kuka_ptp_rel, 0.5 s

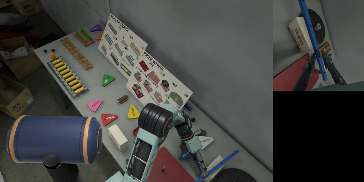R joints -30 33 -13 117 -45 63 55, 419 -74 137, -6 -77 -64, -6 -63 77, 26. Torso joints 374. Base. Camera -43 -126 1223, 37 46 -80, 79 -62 1

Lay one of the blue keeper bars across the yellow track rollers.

PTP_REL {A1 13.65, A2 -10.85, A3 2.55, A4 1.74, A5 11.68, A6 -11.30, A7 -20.48}
GRIP(23.1)
